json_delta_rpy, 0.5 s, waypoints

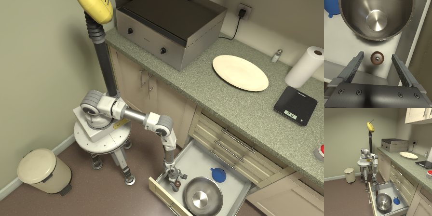R 501 227 174, 34 16 -93, 41 -91 -1, 80. Camera 657 -113 1560, -43 38 -82, 62 78 4

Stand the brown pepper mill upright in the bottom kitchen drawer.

{"arm": {"position": {"x": -16.0, "y": -6.7, "z": 84.5}, "rotation": {"roll": 0.0, "pitch": 0.2, "yaw": 0.0}}}
